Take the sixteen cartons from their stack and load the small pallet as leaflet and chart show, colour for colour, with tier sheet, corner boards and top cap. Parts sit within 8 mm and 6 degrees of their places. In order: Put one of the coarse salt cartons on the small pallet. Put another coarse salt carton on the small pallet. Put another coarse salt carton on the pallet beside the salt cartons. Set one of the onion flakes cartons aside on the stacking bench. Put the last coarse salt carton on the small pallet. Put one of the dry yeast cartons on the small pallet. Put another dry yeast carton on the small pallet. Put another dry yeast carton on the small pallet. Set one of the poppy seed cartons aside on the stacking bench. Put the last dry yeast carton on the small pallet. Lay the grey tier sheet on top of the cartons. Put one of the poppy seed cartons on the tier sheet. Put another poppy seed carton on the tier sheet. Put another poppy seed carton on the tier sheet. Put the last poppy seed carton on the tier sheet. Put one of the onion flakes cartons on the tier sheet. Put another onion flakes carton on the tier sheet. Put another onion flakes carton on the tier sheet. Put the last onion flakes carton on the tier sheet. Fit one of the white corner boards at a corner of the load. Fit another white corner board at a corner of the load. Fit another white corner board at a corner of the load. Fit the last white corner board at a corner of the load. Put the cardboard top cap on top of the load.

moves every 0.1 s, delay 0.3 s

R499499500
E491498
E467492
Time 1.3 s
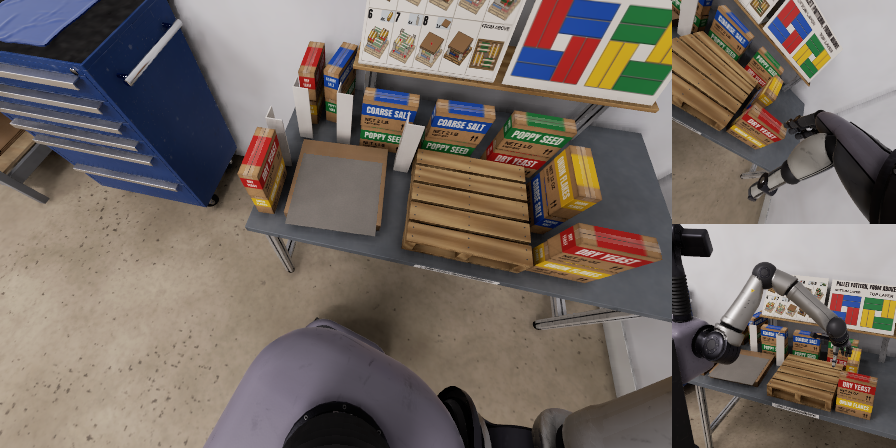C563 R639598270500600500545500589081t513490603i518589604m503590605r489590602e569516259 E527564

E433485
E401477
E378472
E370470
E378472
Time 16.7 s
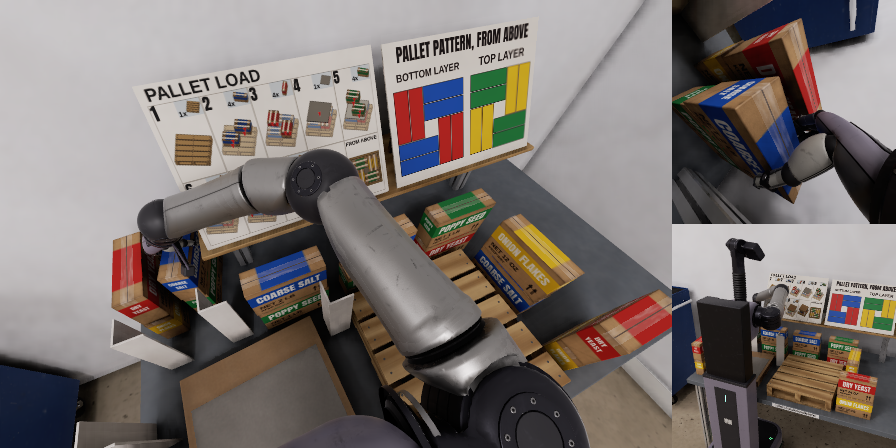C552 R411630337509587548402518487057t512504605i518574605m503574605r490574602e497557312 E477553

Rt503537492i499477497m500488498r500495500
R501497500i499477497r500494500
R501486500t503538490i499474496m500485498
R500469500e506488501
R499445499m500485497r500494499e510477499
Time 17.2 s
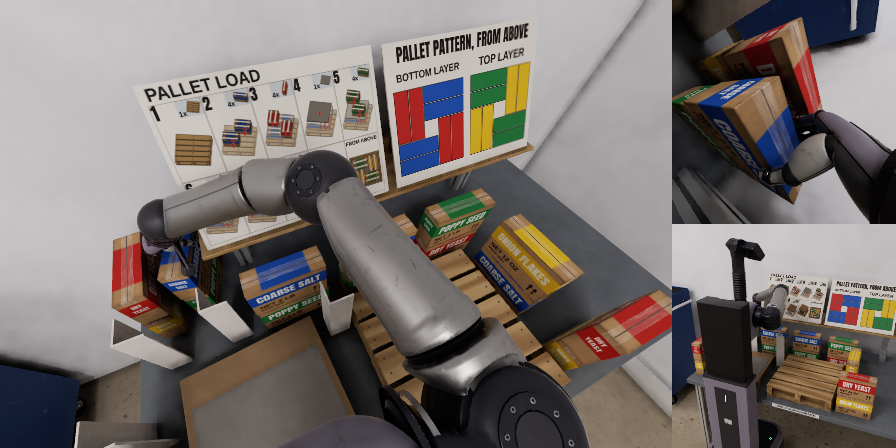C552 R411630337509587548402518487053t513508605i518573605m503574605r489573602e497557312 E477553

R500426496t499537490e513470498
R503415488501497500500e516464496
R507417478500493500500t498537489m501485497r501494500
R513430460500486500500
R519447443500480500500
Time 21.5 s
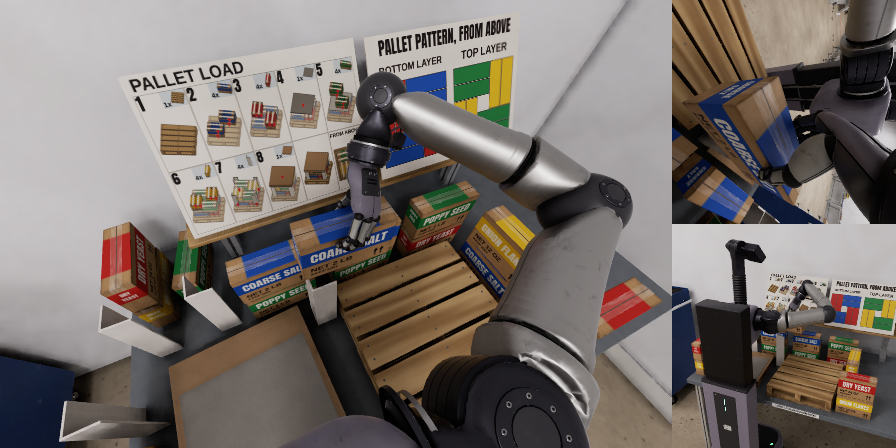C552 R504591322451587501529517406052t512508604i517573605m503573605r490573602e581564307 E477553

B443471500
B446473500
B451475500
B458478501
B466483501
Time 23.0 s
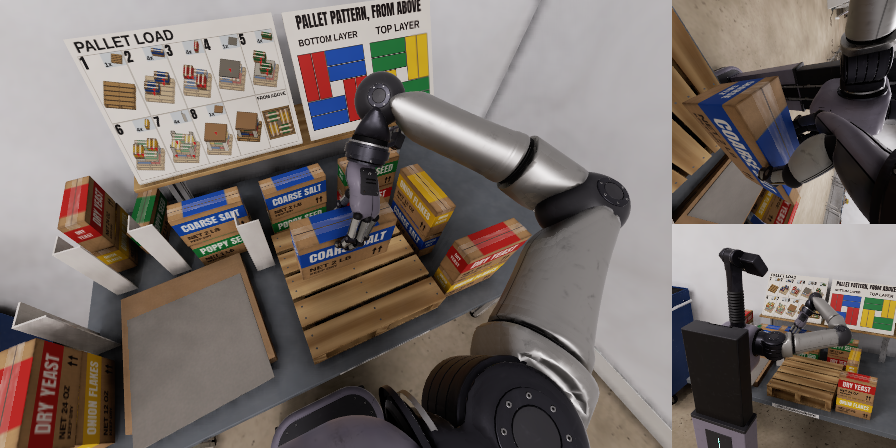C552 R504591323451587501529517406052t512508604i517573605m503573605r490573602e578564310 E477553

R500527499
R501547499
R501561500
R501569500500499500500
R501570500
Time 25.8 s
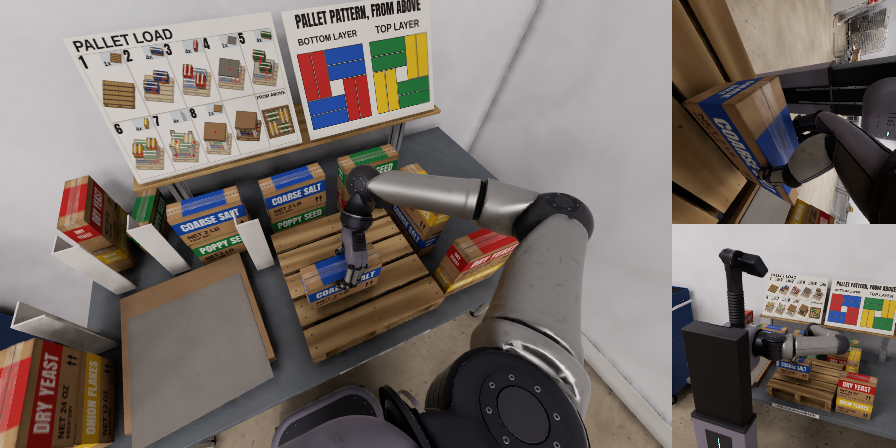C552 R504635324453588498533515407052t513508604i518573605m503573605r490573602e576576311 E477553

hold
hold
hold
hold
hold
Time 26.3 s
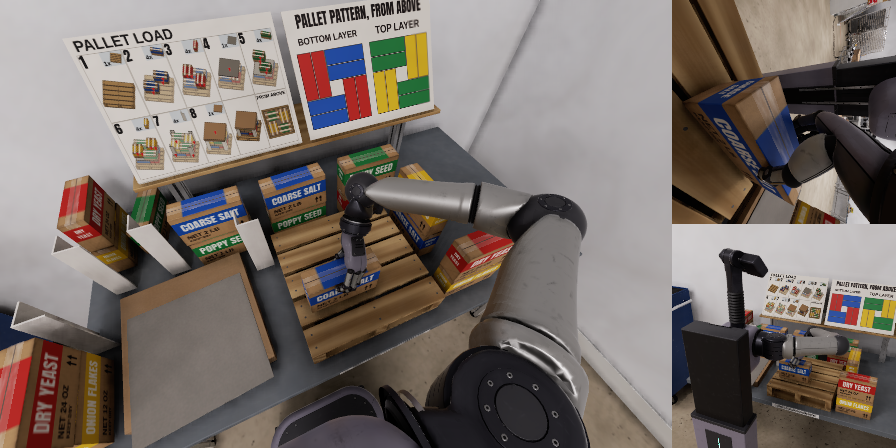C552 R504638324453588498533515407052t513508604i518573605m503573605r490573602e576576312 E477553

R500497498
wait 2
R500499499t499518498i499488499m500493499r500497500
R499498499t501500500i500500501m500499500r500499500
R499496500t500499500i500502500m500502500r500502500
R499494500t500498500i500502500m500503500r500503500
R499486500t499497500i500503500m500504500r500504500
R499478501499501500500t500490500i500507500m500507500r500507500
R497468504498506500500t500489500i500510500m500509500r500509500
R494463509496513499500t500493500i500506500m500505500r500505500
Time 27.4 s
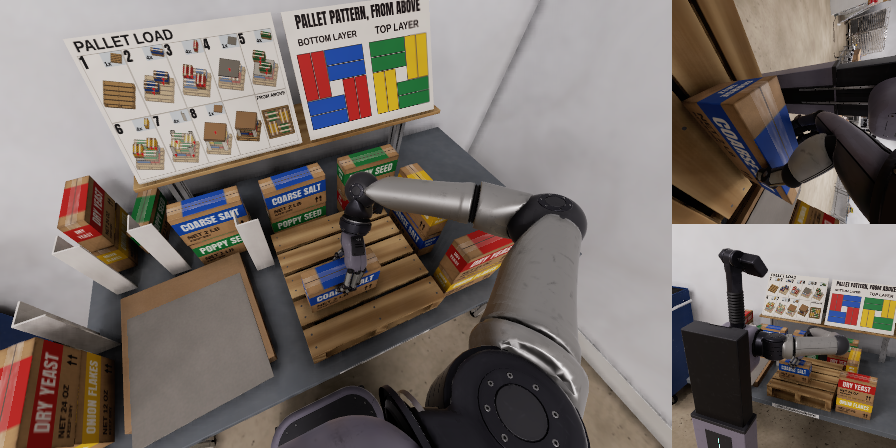C552 R503637325453588498533515407058t513506604i518576606m503576606r490575602e576576312 E477553

R490468516494523499500i499500500m500501500
R486478521492531499500e500499499
R483486525491537499500t500501500
R482490526490539499500
R482491527490540499500
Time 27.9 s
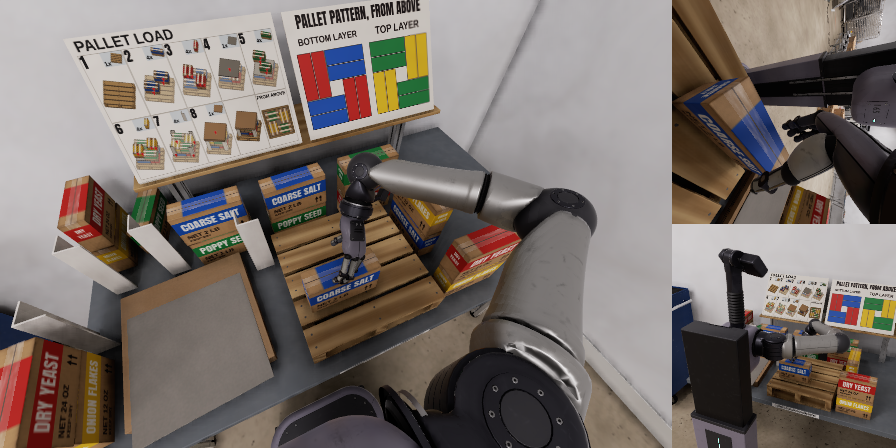C552 R501625328453588501518511402076t513495605i518583606m503584606r490583602e576573312 E477553

R482491528490540500500
R482491528490540500500
R482491528491540500500
R482491528491540499500
R482490528491540499500
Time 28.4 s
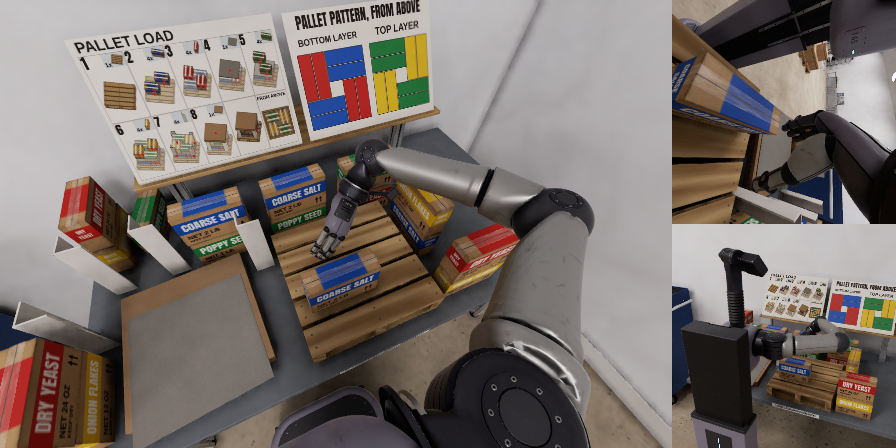C552 R495622340459590513464497407074t513496605i517583606m503583606r490583602e576573312 E477553

R482490528490540499500e498498502
R482490528490540500500
R481491528490540500500
R481490528491540500500
R481490528491540499500
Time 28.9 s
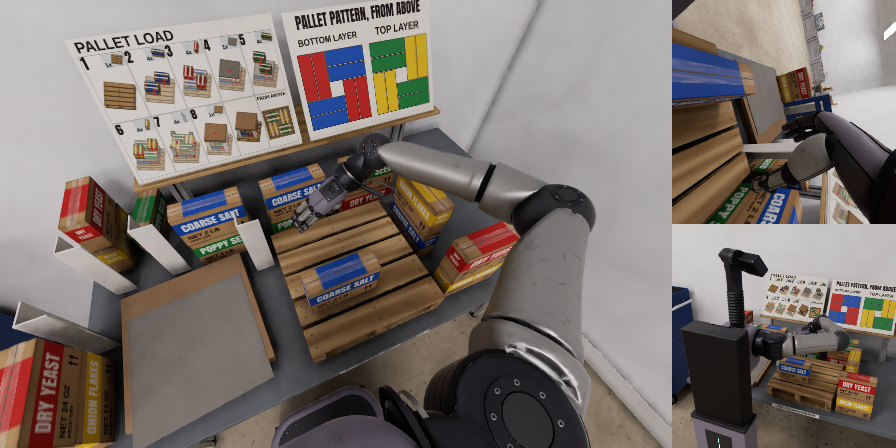C552 R488618351470593521420488441074t513496605i517583606m503583606r490583602e575571313 E477553

R481490529491540499500
R481490529490540500500e483484509
R481490529491540500500e479482510
R482491529491540500500e474479511
R482491529491540499500
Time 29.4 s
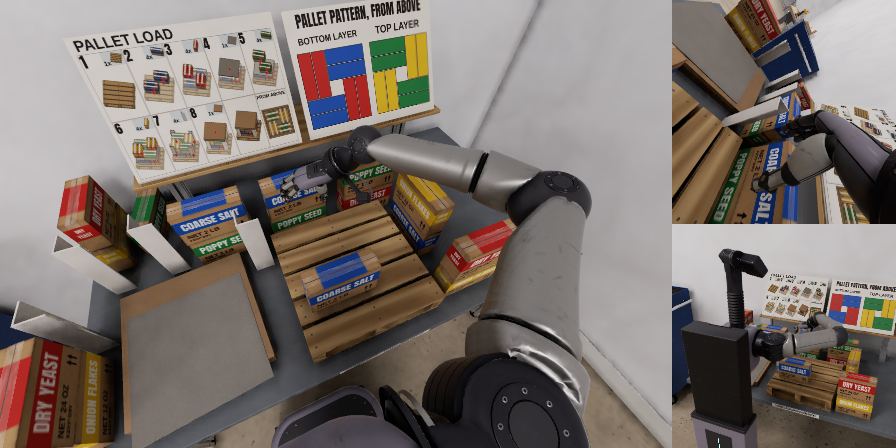C552 R481615363484596521401485494074t513496605i517583606m503583606r490583602e570565316 E477553

R482490529491540499500
R482490530491540499500
R482490530491540499500
R483492530491540499500
R486499529491539499500e454493507
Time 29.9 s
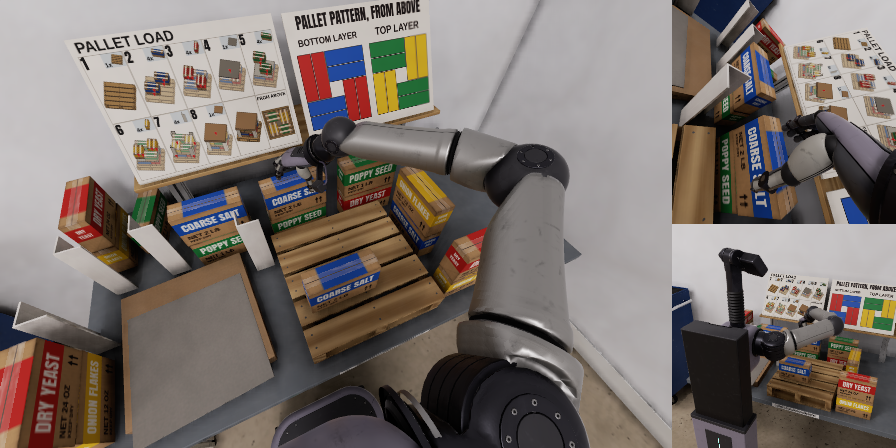C552 R474612375494599513413488548074t513496605i517583606m503583606r490583602e557557320 E477553

R490508528492535499500e457502506
R498519521494526500500e470510506
R503526514497515500500
R505521507
hold
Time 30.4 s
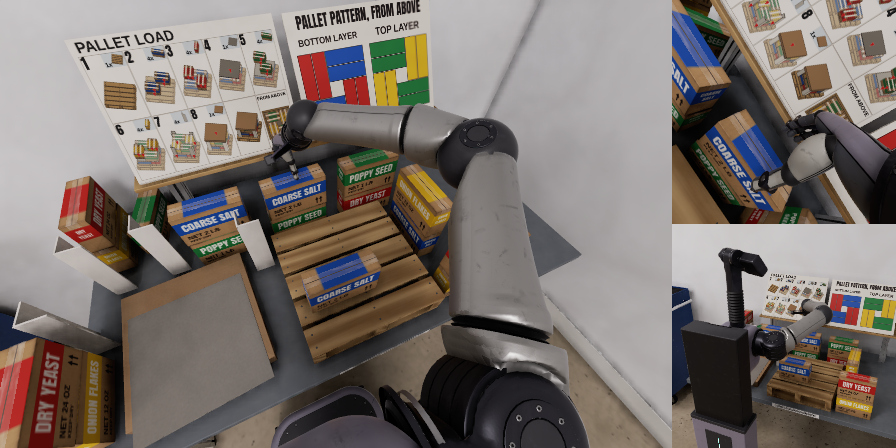C552 R469612387500600502449498586074t513496605i517583606m503583606r490583602e540554323 E477553

hold
hold
hold
R500511499
R500522499500501500500
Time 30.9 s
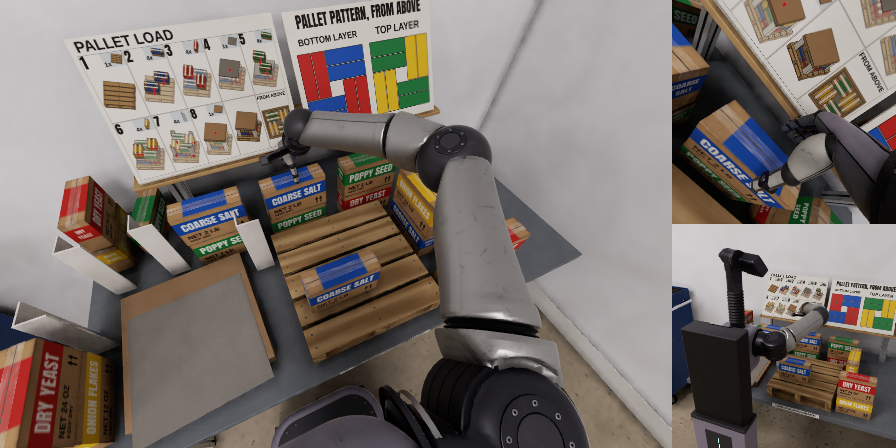C552 R471618390500600500457500590074t513496605i517583606m503583606r490583602e539557323 E477553

R500529499
R500529499
R500520499
R500511499
hold
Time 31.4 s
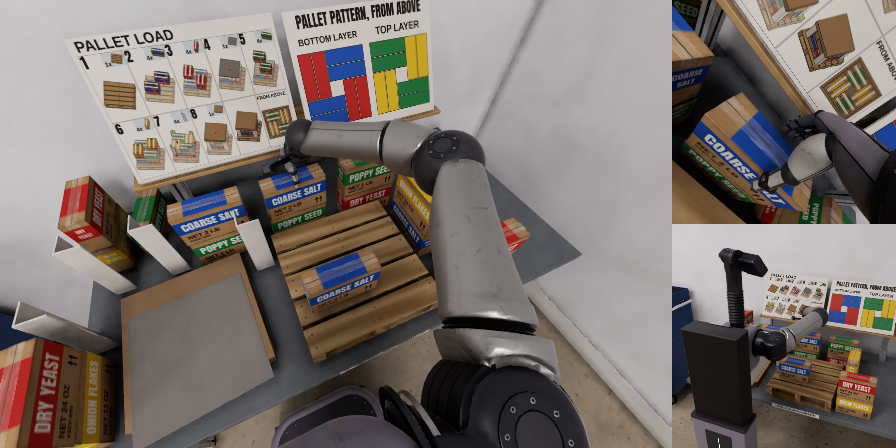C552 R471626390500600500458500591074t513496605i517583606m503583606r490583602e538559324 E477553

hold
hold
Rt500504500i500497500m500497500r500497500
R499500499501499499500t500512500i500489500m500489500r500489500
Rm500489500r500489500
Rt499510500i500491500m500489500r500489500
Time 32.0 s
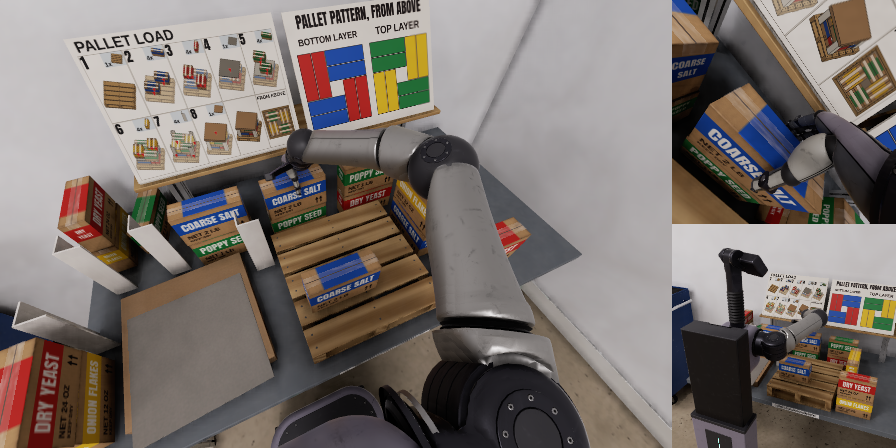C552 R471629390500600500458500591073t513497605i517582606m503583606r490582602e537561324 E477553

Rt500501500i500502500m500500499r500497500
Rt501516499i500494500m500498499r500498500
Rt502532495i500486499m500494499r500496499
R500497499t503539490i500480497m500490498r500494499
R500488499
R500478499t503539488i500477496m500486498r500493500
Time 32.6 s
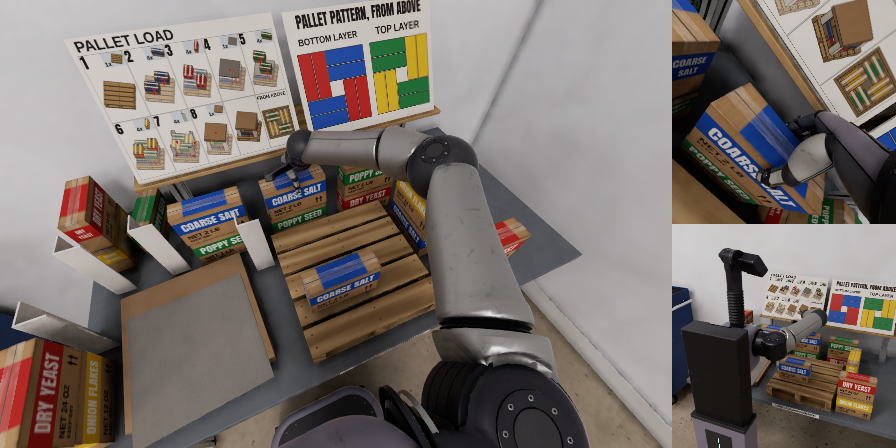C552 R471629390501600501457500590053t513507605i517572606m503573605r489572602e537561324 E477553

R504474494e513488497
R511474485t501539488e522486496
R523480470500501500500t500537489i500478496e537484493
R535486459t499533491i500480497m501488498r501494499
R546491447t498528493i500484498m501490498r501495499
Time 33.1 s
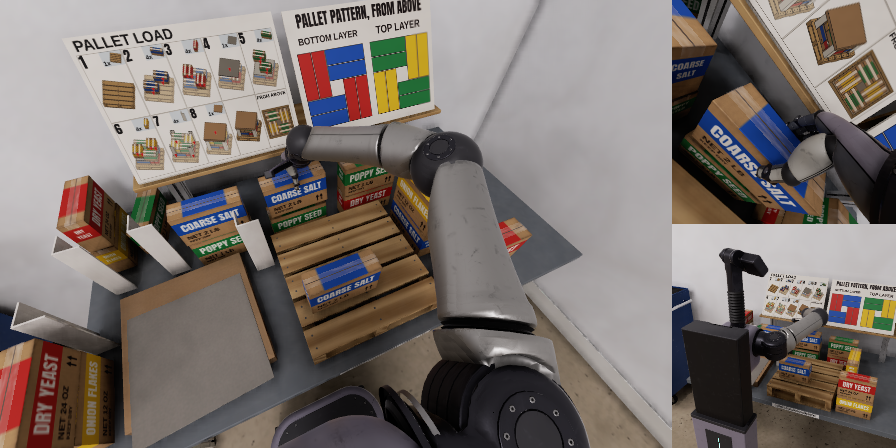C552 R472625389501600500457500590051t515509605i517572606m503572605r489572602e540558323 E477553

R553494439t498525496i500487499m500492499
R556496437500501500500t498523496i500488499m500493499r500496500e571501470
R557496442t499522497i500489499
R559496458499501500500
R561496477499501500500t500529494i499485498m500491498
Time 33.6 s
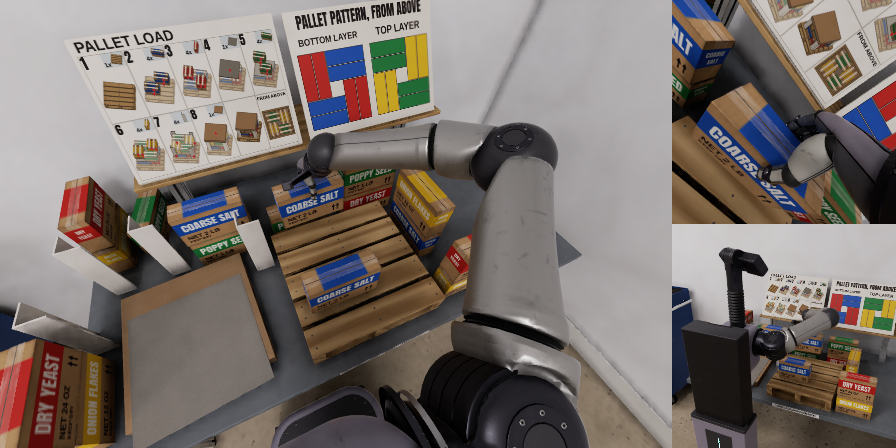C552 R488622372501600501458500591051t514507605i518571606m503572605r490572602e564553316 E477553

R557500495499501500500t501538490i499480497m500489498r501494499
R550504507500501500500t502540489i499479497m500488498
R535512510500501500500t502542487i500477496m501486497
R522517507r500493500
R510515503t501540488r500494500
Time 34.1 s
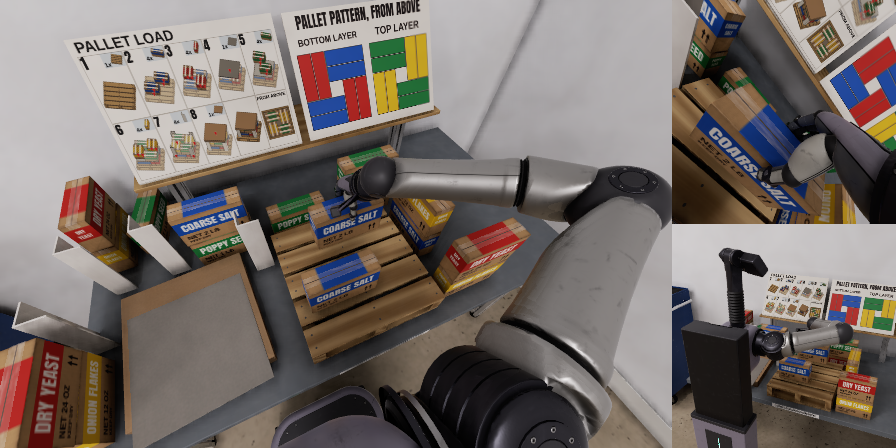C552 R511622360500600500459500591051t513508605i517571605m503571605r490571602e586561302 E477553

Rt501536490i500480497m500487498
Rt500532493i500482498m500489498r500495500
Rt500528494i500485498m500490498
Rt499525496i500487499m500491499r500496500
Rt499523496
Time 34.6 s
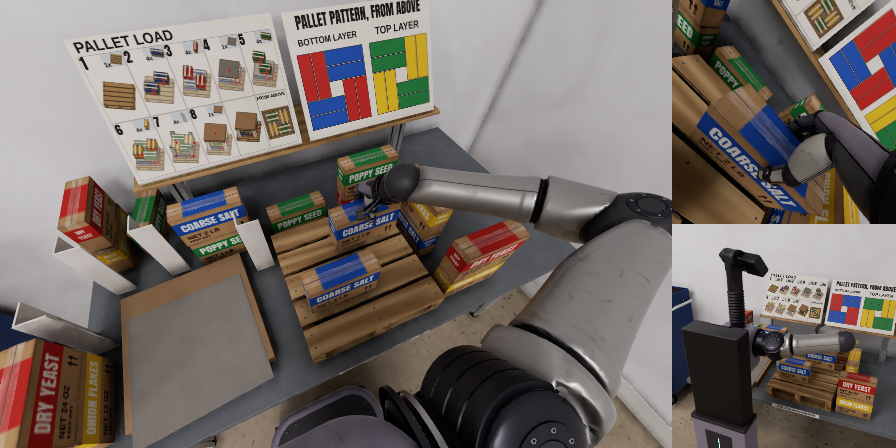C552 R519628363500600500460500592051t513508605i517571605m503571605r489571602e588563300 E477553

R500501499i500488499
R500510498499499501500t500525496i500487499
R500517498t501533492i500482497m501488497r501495499
R499520498t501538490i500479497m501487497r501494499
R499518499t501539489
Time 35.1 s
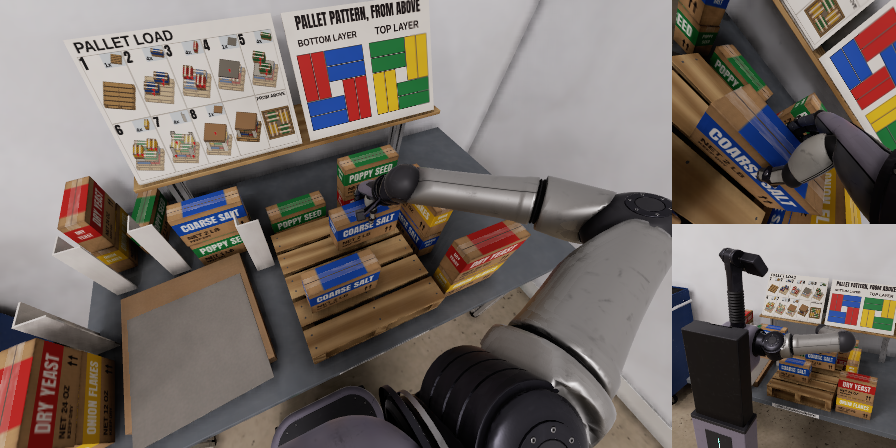C552 R519630363500600500460500592051t513507605i517571605m503571606r489572602e588563300 E477553

R499513498t501538490
R499508498t501537490i499480497
Rt501535491i499481497m500488498
Rt501533492i499483498m500489498r500495500
Rt501530493i500485498m500490498
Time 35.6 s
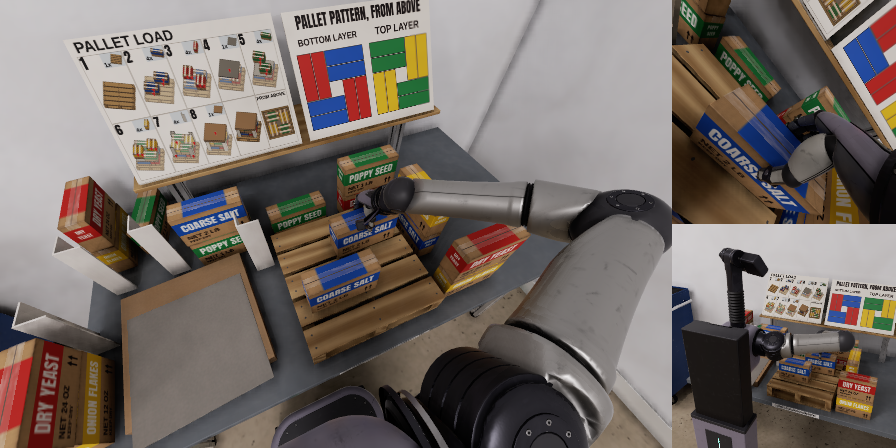C552 R519638363499600499459501591051t513507605i518571605m504571605r490571602e586564302 E477553

Rt500528494r500496500
Rt500527495i500486498m500491498
R500500499t500521497i500490499m500493499r500497500
R500497499500500501500t500507500i500497500m500498500r500499500
R500492499t500499500i500501500m500501500r500501500
R499480498t500498500i500502500m500502500r500502500
R496469496t500497500i500503500m500503500r500503500
R487466490500499501500t500497500i500504500m500504500r500505500
R476470484500500502500t500489499i500511500m500511500r500511500
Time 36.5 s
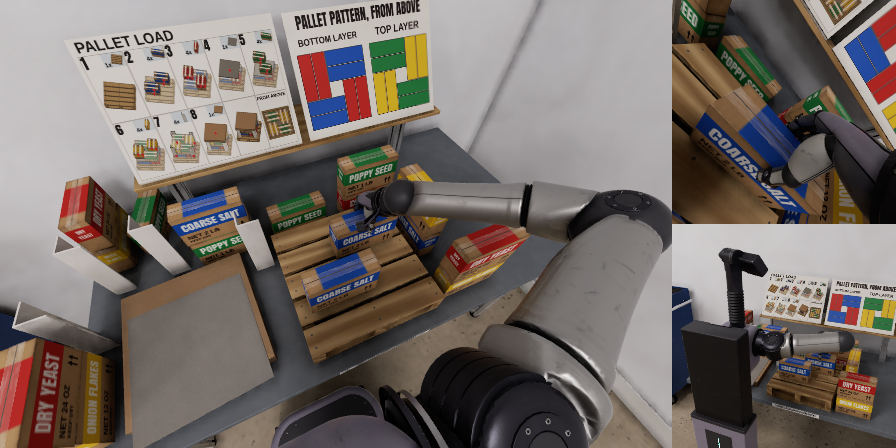C552 R519637363498600499459500591055t513505605i517572605m503572605r489572602e587564302 E477553

R462478476501500503500t500491500i500509500m500509500r500509500
R449485470501500504500t500494500i500504500m500505500r500505500e483489516
R436490466501501505500t500499500
R426492466502501506500t500501500
R419493470502501507500t500501500
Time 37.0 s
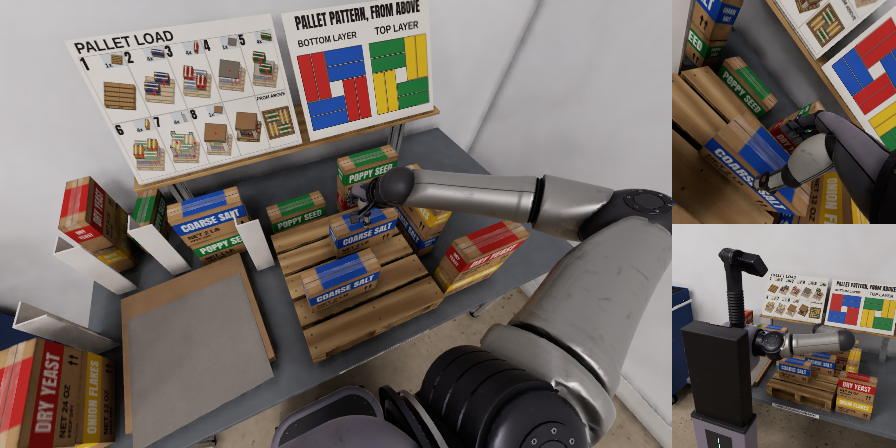C552 R511626358496600500459498591076t513495604i517584605m503583606r489583602e585561303 E477553

R414493476502501508500t500501500
R412492485502501509500
R411492494502501509500e425496528
R411492504502500509500e425502522
R412492513502500508500e426505515
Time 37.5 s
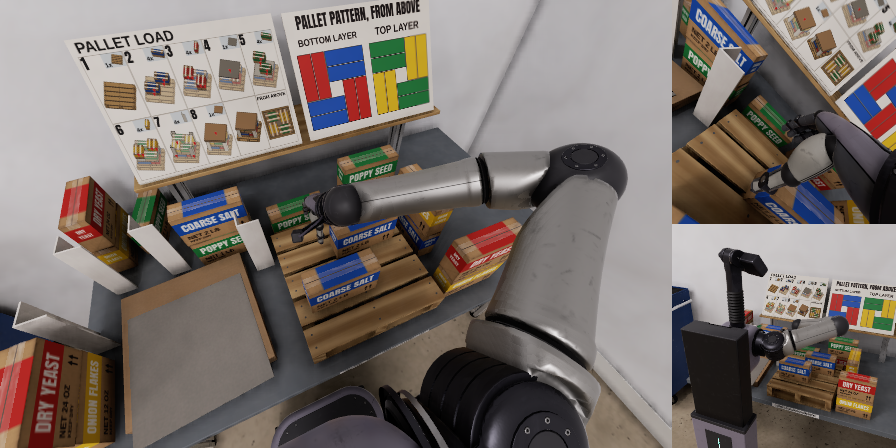C552 R481623347488599503461493592074t513496604i517583606m503583606r489584602e563554317 E477553

R415492523502501508500e428508509
R418492531502501508500e430513504
R423492537502501508500
R431493540503501507500
R445494536503501506500
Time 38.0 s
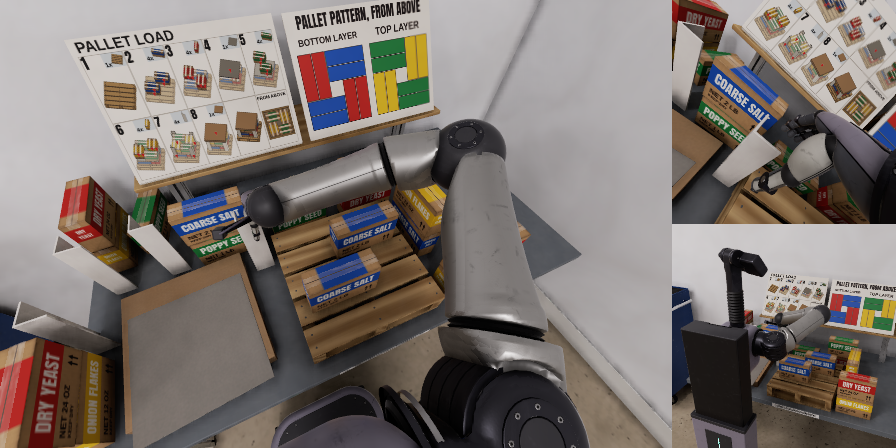C552 R446620351477597505463487592074t513496604i517583606m503583606r489584602e533555323 E477553

R460495529
R476496519
R489497511501500502500
hold
hold
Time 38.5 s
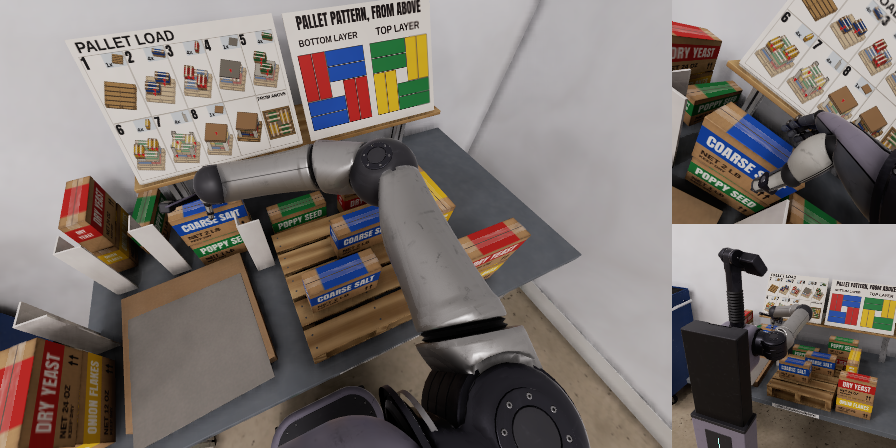C552 R421618364470595507465482592074t513496604i517583606m503583606r489584602e513561321 E477553

hold
hold
hold
hold
R501499500
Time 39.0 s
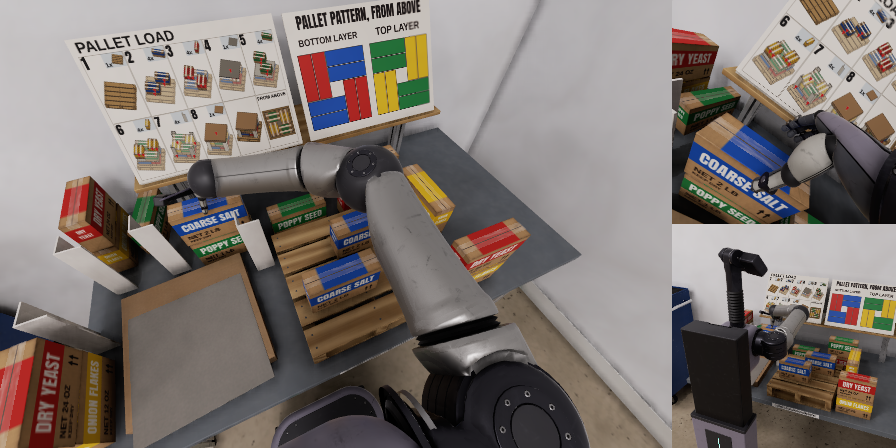C552 R420618366468595508465481592074t513496604i517583606m503583606r489584602e512562320 E477553

hold
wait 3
R498511499
R495522500501500499500
R494530500
R494530501
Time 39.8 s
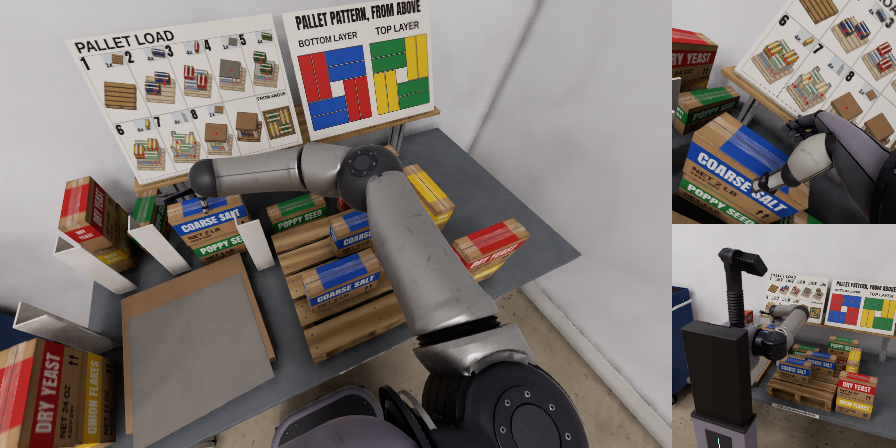C552 R420618367468595508465481592074t513496604i517583606m503583606r489584602e512562320 E477553

R496521500
hold
hold
hold
hold
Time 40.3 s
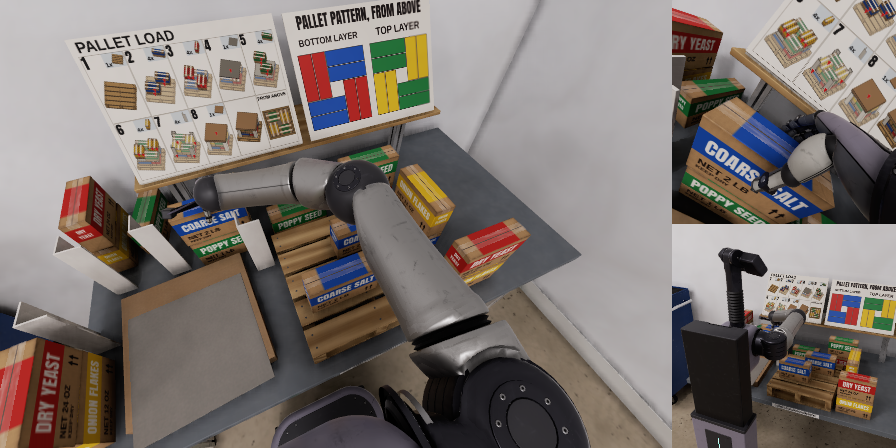C552 R418629367469595508465481592074t513496604i517583606m503583606r489584602e508568319 E477553

hold
R500500499t500509500i500493500m500492500r500493500
R500501500499500500500t500513500i500489500m500489500r500489500
Rt500512500i500490500m500489500r500489500
Rt500502500i500495500
Rt500509500m500500499r500499500
R500500499t501526497i500490500m500497499r500497500
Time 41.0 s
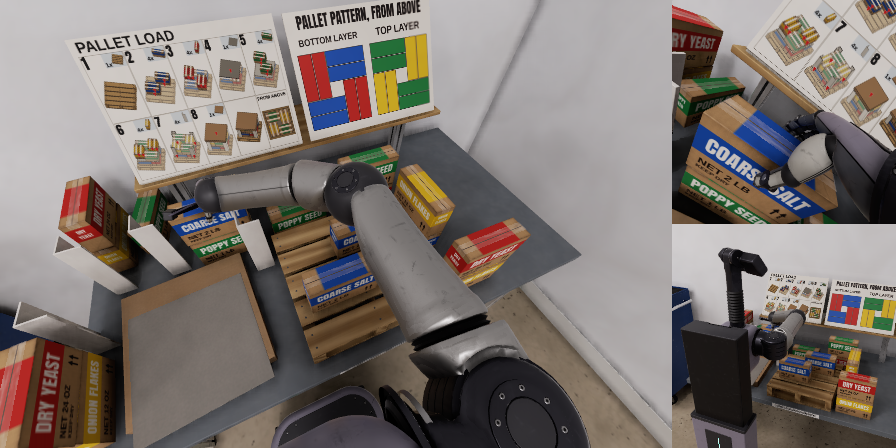C552 R418629367469595508465481592057t513505605i517574606m503575606r489575603e508568319 E477553

Rt503540490i500482498m500492498r500495499
R500497499t503539490i500481498m500490499e502502501
R500485500t503540488i499477496m500486498
R500468501r501493500
R504443501t503540488
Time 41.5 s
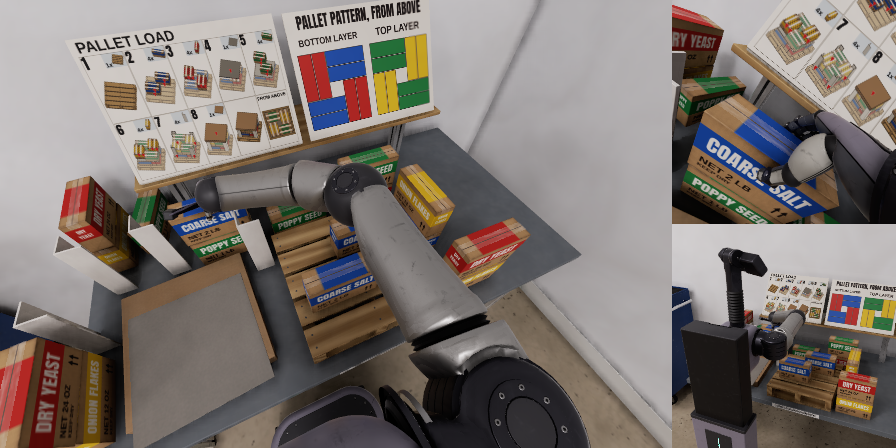C552 R418629367469595507465482592052t513508605i518572606m503573605r489574602e508569320 E477553

R511423500t503540488e521461502
R528414502499501500500t502536490i501480497m501489498e534458504
R545420505498500499500t501530493i501484498m501491498r500496500
R564437510497500499500t500526495i500487499m501493499r500497500
R578456512496500498500t500523496i500490499m501494499
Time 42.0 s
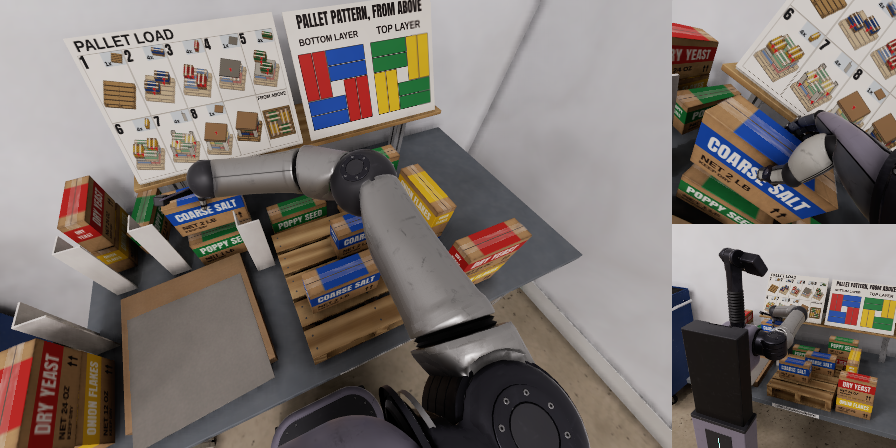C552 R420613367469595507465482592051t513508605i517572605m503572605r489572602e514558320 E477553

R588474513495500498500t500522497e578490500
R592486513494500498500r500497500
R594493513494500498500t501529495i500486499m500492499
R594495513495500498500t502536491i500482498m500490498r501496500
R593496513495500498500t503541489i500479497m500488498r501495499e568512482
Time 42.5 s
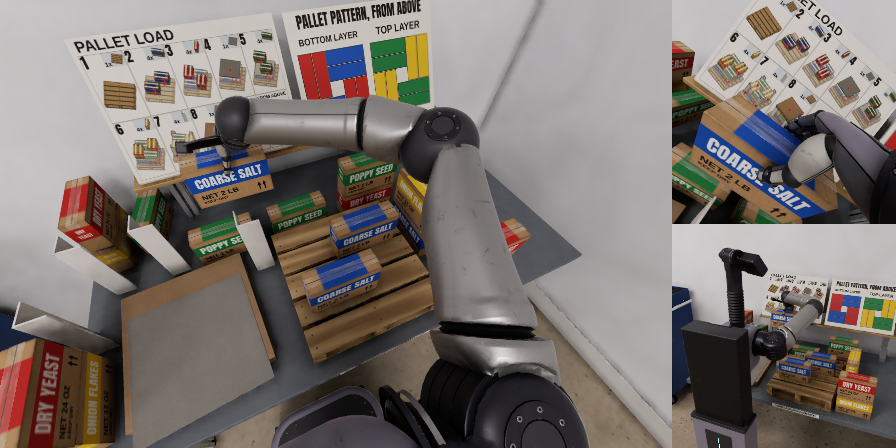C552 R447594372472596503466487593053t513507605i517572605m503572605r489573602e541549321 E477553

R593496513495500498500t504541488e563517479
R590496513495500498500t504543487i499476496m500486498
R585499512495500498500t504541487i499477496r500494500
R573506510496500498500t504538489i500479497m501487498
R559516508497500498500t503534492i500482498m501489498r500495500
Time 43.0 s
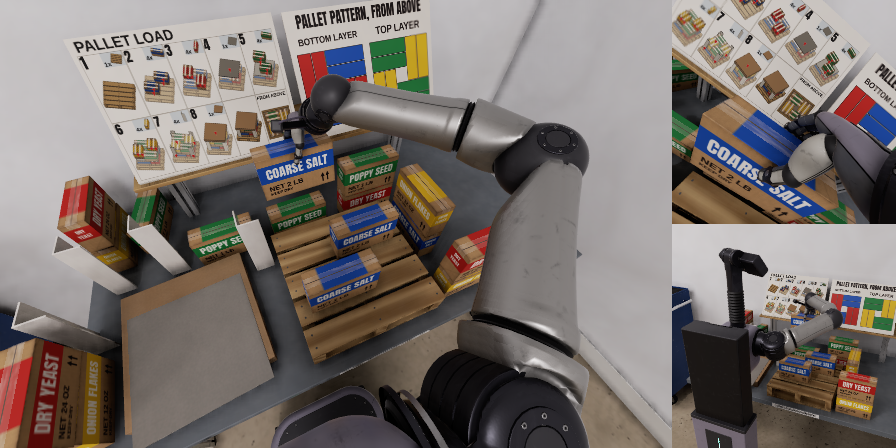C552 R484593378474596496465494594052t512507605i518571605m503572605r490573602e568554314 E477553

R539525504t502530494i500484499m501490499r500496500
R522528502498500499500t502526496i500486499m500491499r500497500
R509521499t501523497i500488499m500492499
Rt501522497i500489499
Rt502526496i500487499
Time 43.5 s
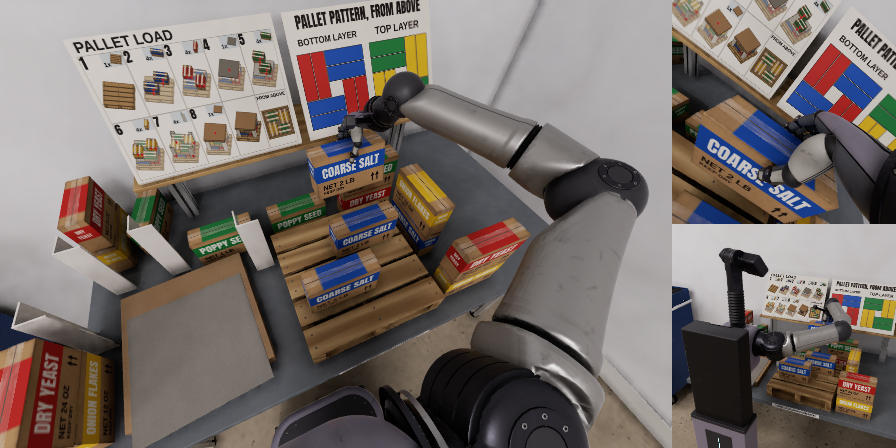C552 R509600382476597492465499594052t513507605i517572606m503572606r489573602e579560308 E477553

Rt503536491i500481497m501489498r501496500
Rt504542487i500477496m501486497r501494500
Rt504543486
Ri499476495
Rt504542487i499477496
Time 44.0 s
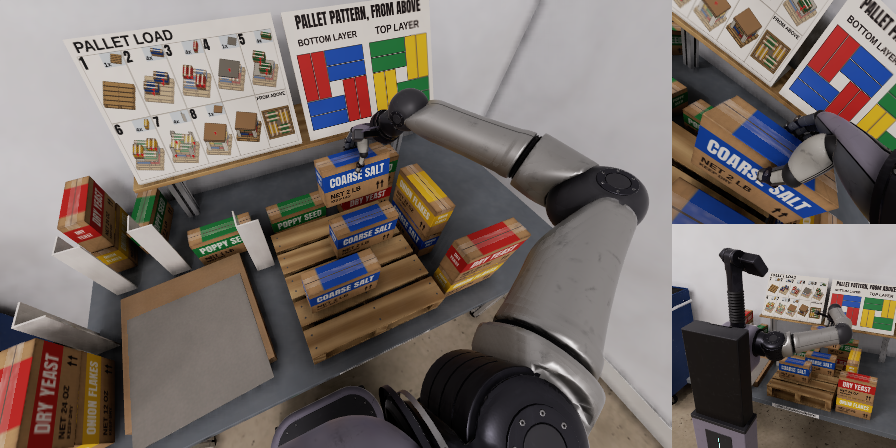C552 R511605382476597491465501594052t512507605i518571606m503572605r489573602e579561308 E477553

R499495497t503538490i499479497m500487498r500495500
Rt503531493i500483498m500490498r500496500
Rt502525496i500487499m500492499r500497500
R499495498t501520497i500490499m500493499r500498500
Rt501518498i500491499m500494499
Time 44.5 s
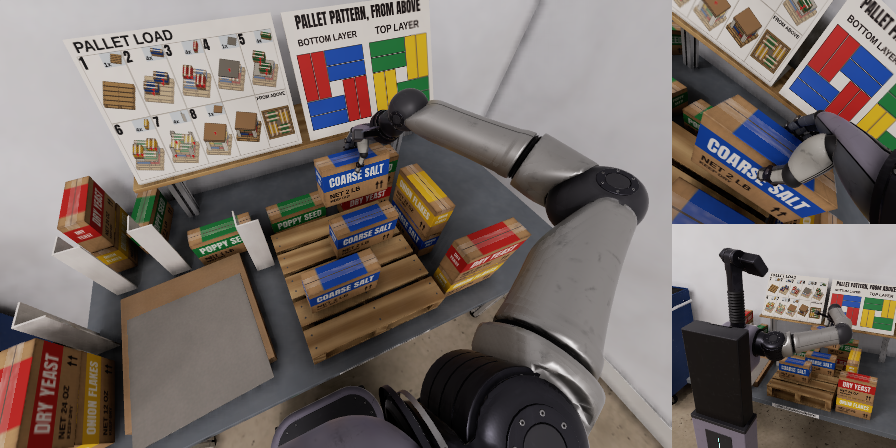C552 R510605382476597491465501594051t513507605i517571606m503572605r489572602e579560308 E477553

Rt501520497i500490499
Rt502528495i500485499m501491499r500497500
R500501498t503541488i500478496m501487497r501495500
R500513499498498500500t503543487i500476496m501486497
R500528500496498500500t503543486r501494499
